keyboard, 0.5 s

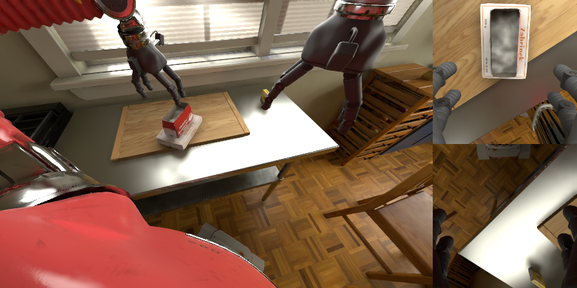R 181 184 245, 0 100 0, -86 0 50, 126, tips 18 -74 147, 18 74 147, -18 74 147, -18 -74 147. L -173 253 421, 6 98 17, 94 0 -35, 108, tips 18 62 147, 18 -62 147, -18 -63 147, -18 62 147. Camera 1366, 0 77 64, 100 0 0

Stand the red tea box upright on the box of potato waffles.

L> r2
